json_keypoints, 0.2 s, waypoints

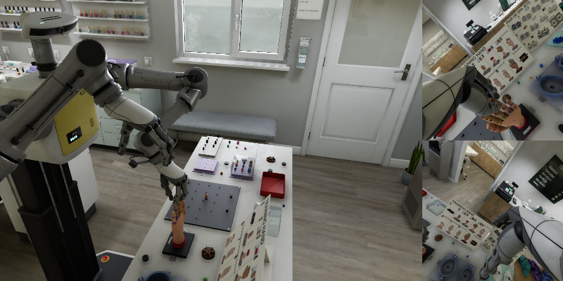R 514 -260 573, 0 0 -100, 100 0 0, 104, tips 9 -10 133, 25 112 135, 7 113 135, -11 113 131. L 494 -47 248, 3 0 -100, -98 22 -3, 8, tips 16 -37 135, 26 -59 135, 7 -62 136, -11 -45 64. Base. Camera 811 -812 951, -20 85 -49, 97 24 1
{"right": {"points": [514.7, -259.7, 692.5, 452.6, -259.6, 572.7, 576.3, -259.5, 572.4], "thumb": [8.8, -10.0, 133.1], "index": [24.9, 112.2, 134.9], "middle": [6.5, 112.7, 135.3], "ring": [-11.4, 113.1, 131.3]}, "left": {"points": [490.7, -46.7, 368.3, 480.8, -44.0, 247.9, 507.8, -50.1, 248.8], "thumb": [16.2, -36.7, 134.5], "index": [25.7, -58.6, 135.4], "middle": [6.5, -62.4, 135.6], "ring": [-10.9, -45.1, 63.6]}, "base": [0.0, 0.0, 0.000]}

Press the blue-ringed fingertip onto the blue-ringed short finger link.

{"right": {"points": [514.8, -259.8, 692.4, 452.8, -259.7, 572.5, 576.5, -259.7, 572.3]}, "left": {"points": [490.2, -45.7, 362.4, 484.9, -44.9, 242.1, 504.4, -49.3, 242.9], "thumb": [14.1, -43.1, 132.7], "index": [25.9, -57.4, 135.3], "middle": [6.8, -57.5, 133.7], "ring": [-10.9, -45.1, 62.7]}, "base": [0.0, -0.1, 0.000]}
